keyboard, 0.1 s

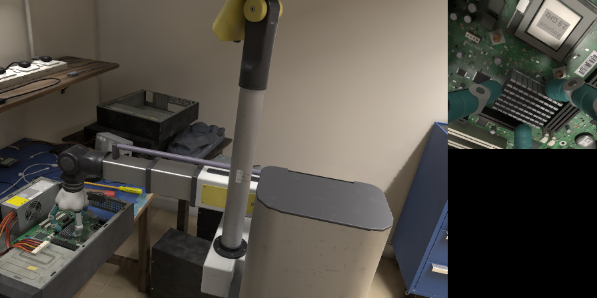R -409 745 932, -11 99 -1, -31 -4 -95, 48, tips 0 -30 146, 27 17 147, -30 18 148. Camera 784, 4 41 91, 99 -10 0

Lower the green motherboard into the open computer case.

> d1 r10 x2 middle 1 -1 -1
